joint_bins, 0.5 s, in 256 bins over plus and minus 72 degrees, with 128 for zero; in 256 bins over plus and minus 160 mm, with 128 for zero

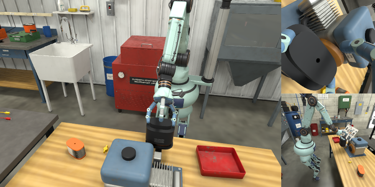R joints 4 13 131 -25 -23 76, 535 -2 249, 77 10 -63, 43 -82 39, 85, tips 0 -62 146, 24 14 143, -50 35 147. Torso joints 287. Base. Camera 1132 89 740, -82 -26 -51, -30 95 1

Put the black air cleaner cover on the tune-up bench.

128 109 120 65 149 194 125 128 128 128 128 128 128 127 127 128 128 128 128 128
